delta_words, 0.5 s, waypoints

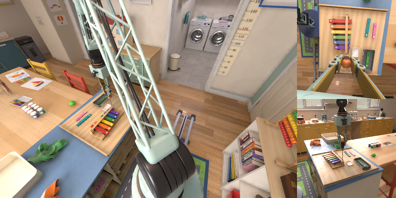R -340 635 748, 0 100 0, -85 0 52, 31. Camera 1648, 0 69 72, 100 0 0

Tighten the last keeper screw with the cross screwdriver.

R right 2 ccw 45 close 31
